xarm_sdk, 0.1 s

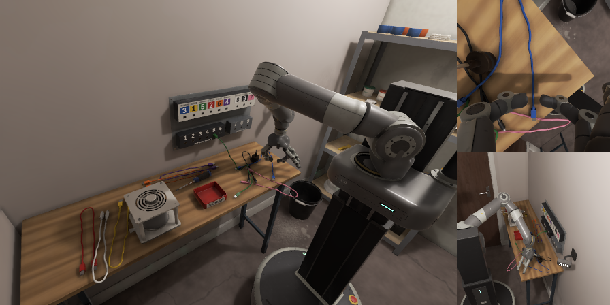R -46 -455 881, -3 2 -100, -65 76 3, 20, tips 0 -22 158, 30 124 157, 0 21 160, -30 124 157. Base. Camera 784 146 1562, -53 -64 -55, -80 60 7
arm.set_servo_cartesian([-45.8, -454.7, 881.0, 178.1, -0.8, -139.1])
arm.set_gripper_position(110)
arm.move_thumb(0.0, -22.4, 157.9)
arm.move_index(30.3, 124.3, 156.6)
arm.move_middle(0.0, 20.5, 159.9)
arm.move_ring(-30.3, 124.2, 156.8)
base.move(0.0, 0.0, 0.0)

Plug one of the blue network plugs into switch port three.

arm.set_servo_cartesian([-34.8, -444.6, 907.9, 178.2, 5.7, -137.6])
arm.set_gripper_position(125)
arm.move_thumb(0.0, -24.3, 157.9)
arm.move_index(30.3, 124.4, 156.5)
arm.move_middle(0.0, 20.8, 160.1)
arm.move_ring(-30.3, 123.7, 157.4)
base.move(0.1, 0.0, 0.0)
